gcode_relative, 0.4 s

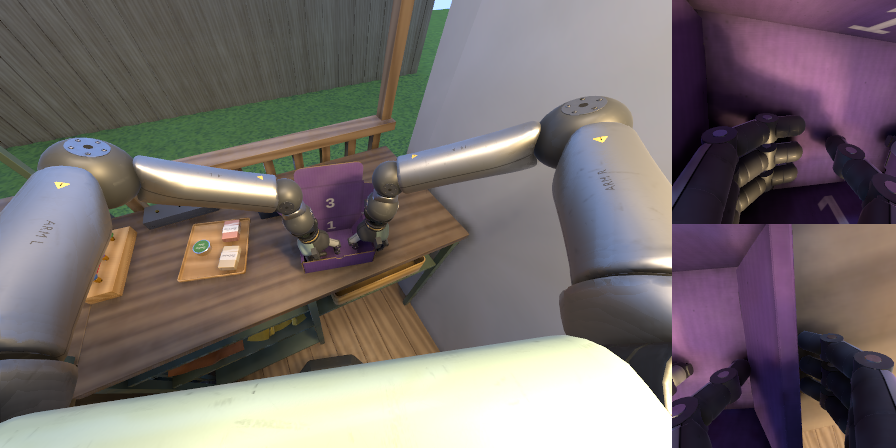R 501 -159 26, 15 1 -99, 7 -100 0, 42, tips 0 -39 145, 23 21 147, 0 21 147, -23 21 147. L 488 -11 9, 9 -22 -97, 8 -97 22, 22, tips 0 47 146, 23 7 135, 0 7 134, -23 6 135. Base. Head -7 53. Camera 126 -8 657, 60 -8 -80, -12 -99 0

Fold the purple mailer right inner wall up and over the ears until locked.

T1 G91 G1 X-0.4 Y-3.2 Z0.4 A0.0 B0.0 C0.0 S34.4
T1 M100 (index) 0.0 -5.7 0.0
T1 M100 (middle) 0.0 -5.7 0.0
T1 M100 (ring) 0.0 -5.7 0.0
T2 G91 G1 X0.0 Y0.0 Z0.0 A0.0 B0.0 C0.0 S19.8
